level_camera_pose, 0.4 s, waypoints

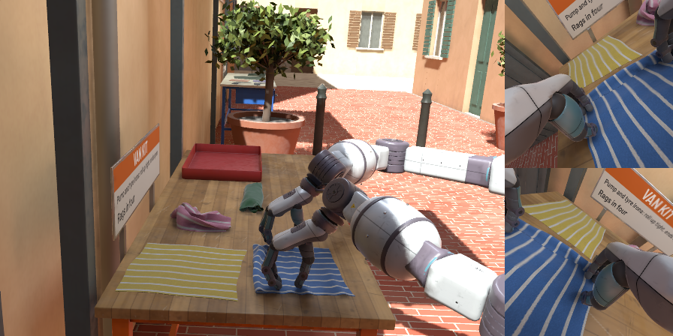R 111 582 1371, 0 100 0, -100 0 0, 31, tips 22 32 153, 30 84 154, 6 84 154. L 114 582 1137, -1 100 0, 100 1 -1, 30, tips 21 -32 154, 30 -83 154, 6 -83 154. Base. Camera 1459, 1 26 97, 100 -4 0
R528646593500600500400500500031t500500500i500500500m500500500 L528646534499600500600501499030t500500500i500500500m500500500 B500500500

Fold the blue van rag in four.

R528647593500600500400500500031 L528647534499600500600501499030
